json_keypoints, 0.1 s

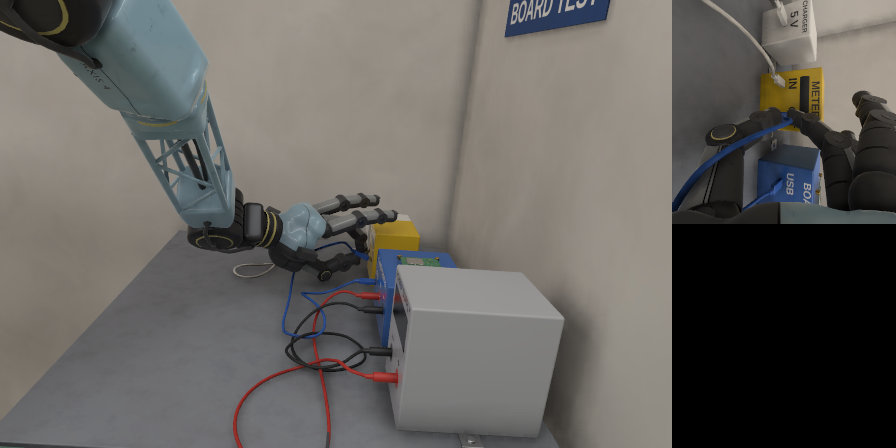R 946 -40 61, 95 -1 -33, 31 -23 92, 2, tips 0 -14 175, 30 95 177, 0 11 178, -30 95 177. Camera 413 -744 378, 55 79 -29, 83 -55 7
{"arm": {"points": [832.9, -38.0, 99.8, 942.9, -37.2, 50.5, 949.9, -42.2, 71.1], "thumb": [0.0, -14.3, 175.3], "index": [30.3, 94.5, 176.6], "middle": [0.0, 11.3, 177.9], "ring": [-30.3, 94.6, 176.6]}}

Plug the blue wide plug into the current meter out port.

{"arm": {"points": [836.1, -25.2, 101.1, 944.6, -36.7, 50.2, 951.0, -41.2, 68.6], "thumb": [0.0, -0.4, 169.3], "index": [30.3, 94.4, 176.7], "middle": [0.0, -10.7, 167.9], "ring": [-30.3, 94.5, 176.7]}}
